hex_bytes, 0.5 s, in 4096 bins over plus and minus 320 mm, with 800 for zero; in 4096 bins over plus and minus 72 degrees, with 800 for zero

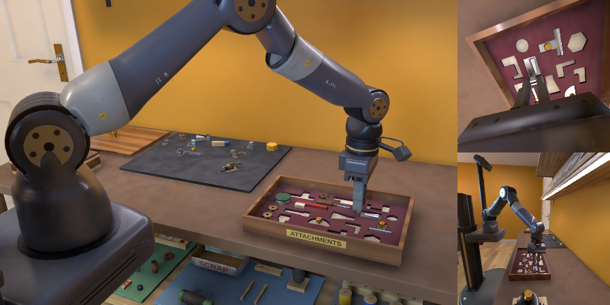R 259 478 841, 0 100 0, -47 0 -88, 16. Base. Camera 515, -2 38 92, 100 6 0

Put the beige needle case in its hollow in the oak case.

6D176375E8077D68CF7CB800800800
